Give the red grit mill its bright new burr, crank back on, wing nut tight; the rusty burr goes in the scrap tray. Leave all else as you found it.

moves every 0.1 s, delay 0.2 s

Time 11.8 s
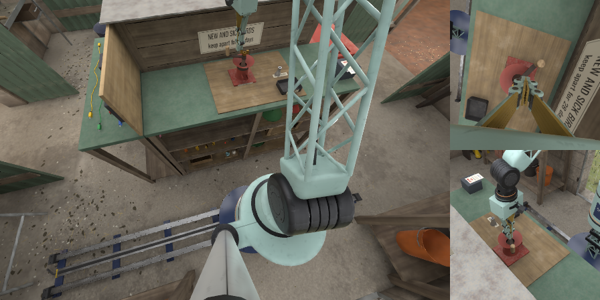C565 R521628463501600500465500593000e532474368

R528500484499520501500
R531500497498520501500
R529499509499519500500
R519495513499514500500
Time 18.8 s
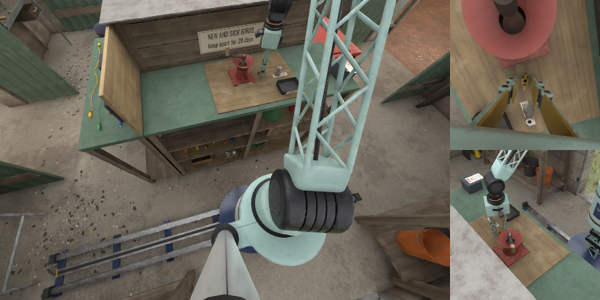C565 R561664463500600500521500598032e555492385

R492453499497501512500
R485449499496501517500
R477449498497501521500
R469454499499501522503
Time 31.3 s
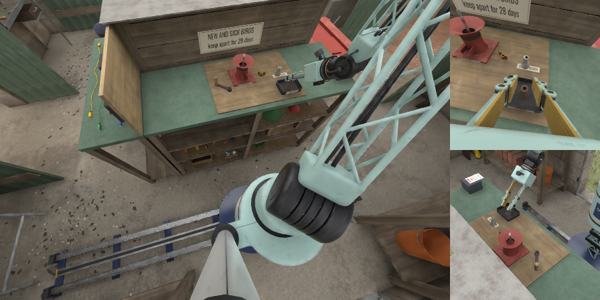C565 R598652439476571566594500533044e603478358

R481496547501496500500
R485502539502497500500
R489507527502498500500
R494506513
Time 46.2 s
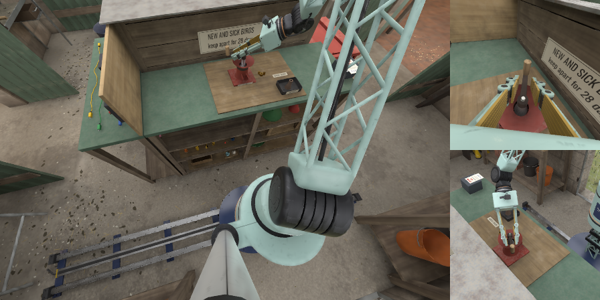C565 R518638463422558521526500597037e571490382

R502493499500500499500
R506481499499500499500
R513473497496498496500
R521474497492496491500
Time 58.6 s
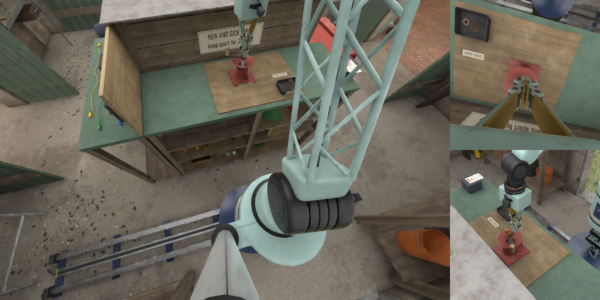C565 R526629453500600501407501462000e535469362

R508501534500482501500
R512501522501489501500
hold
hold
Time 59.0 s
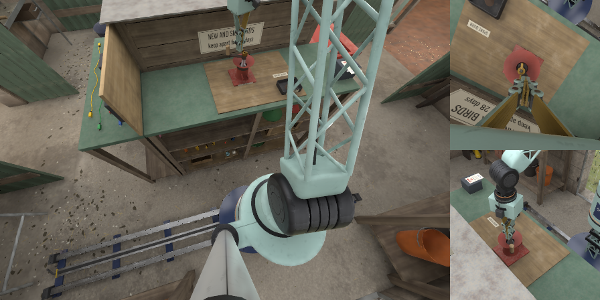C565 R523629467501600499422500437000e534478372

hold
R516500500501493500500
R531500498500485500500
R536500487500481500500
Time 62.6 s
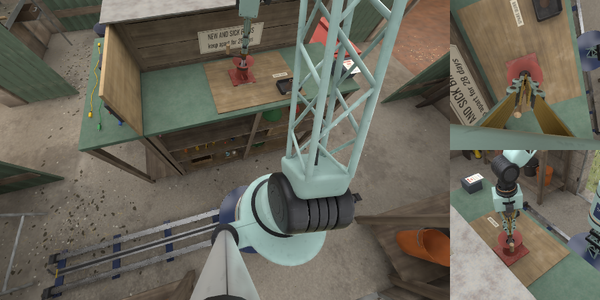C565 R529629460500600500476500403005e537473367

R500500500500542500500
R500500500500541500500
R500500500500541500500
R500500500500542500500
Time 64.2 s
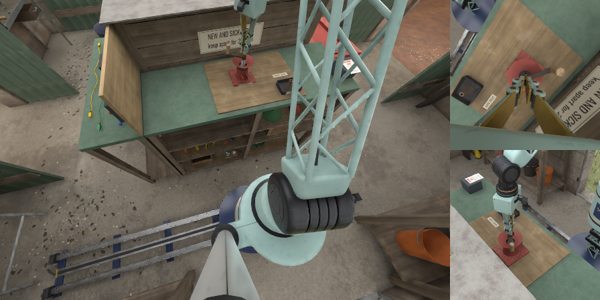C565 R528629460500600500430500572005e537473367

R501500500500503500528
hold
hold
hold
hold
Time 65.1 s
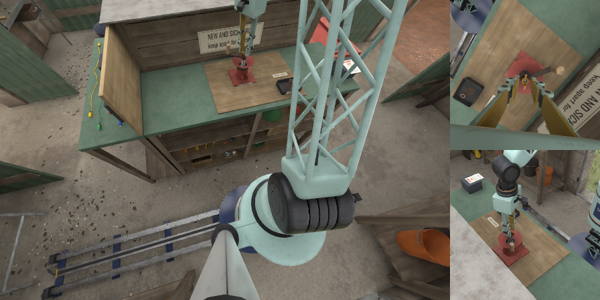C565 R529629460500600500432500574034e537473367

R501470494505500512500
R501470488507500516527
R502471482508500519500
R503474478508500519527
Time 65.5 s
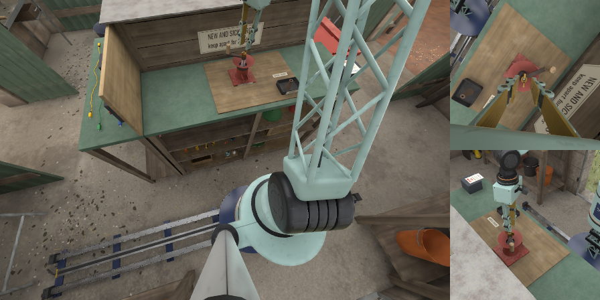C565 R528618458489599505433489573041e541467360

R503477475508500519500
R503479473507500519515
R503482472507500519500
R503484474506499518511
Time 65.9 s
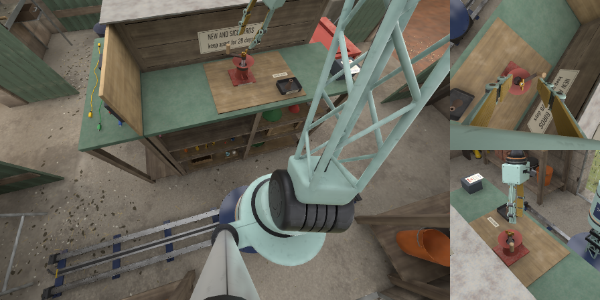C565 R529608449465592518439463570077e551456345

R502488478505499515500
R502493487502499510500
hold
R500500499
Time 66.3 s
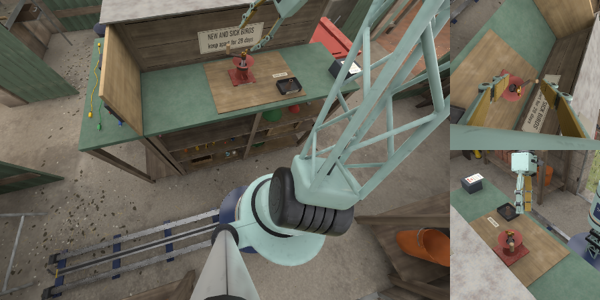C565 R530602439446580526449444566094e559451335

hold
R500500500500500500500
hold
hold
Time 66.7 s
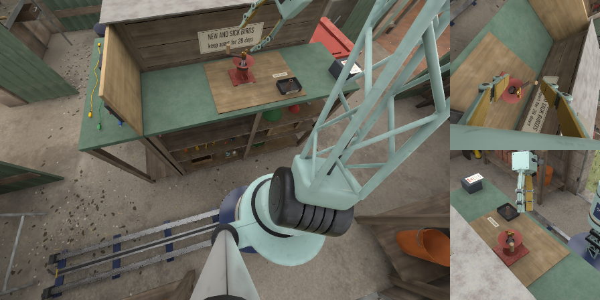C565 R530602438444579526450443566094e561451335

hold
hold
hold
hold
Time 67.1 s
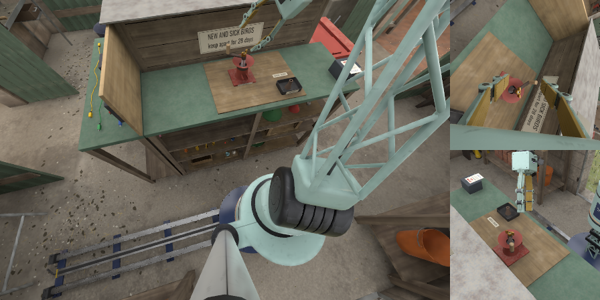C565 R530602438444579526450443566094e561451335

hold
hold
hold
hold
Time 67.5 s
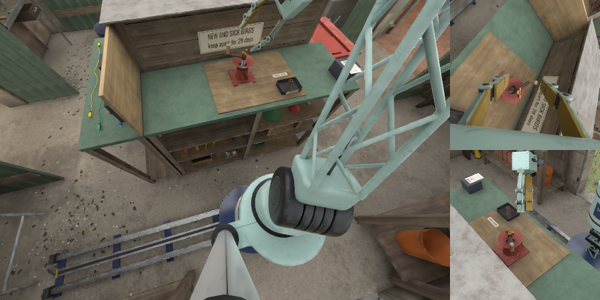C565 R530602438444579526450443566094e561451335

done
